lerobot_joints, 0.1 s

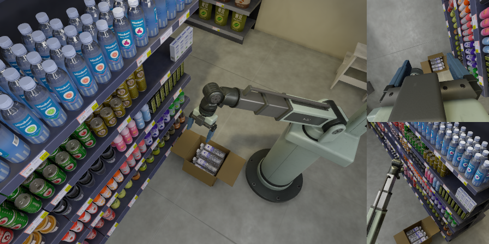R joints 49 116 109 109 13 -101 -39, 545 -496 1112, 33 -4 -94, -11 -99 1, 94. Camera 1020 -268 2028, -45 -29 -84, -53 85 -1
{"j1.pos": 49.0, "j2.pos": 116.2, "j3.pos": 109.2, "j4.pos": 109.2, "j5.pos": 13.0, "j6.pos": -101.0, "j7.pos": -38.6, "grip.pos": 100}

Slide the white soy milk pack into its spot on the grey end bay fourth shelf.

{"j1.pos": 54.0, "j2.pos": 116.8, "j3.pos": 95.6, "j4.pos": 95.6, "j5.pos": 16.0, "j6.pos": -100.2, "j7.pos": -41.8, "grip.pos": 100}
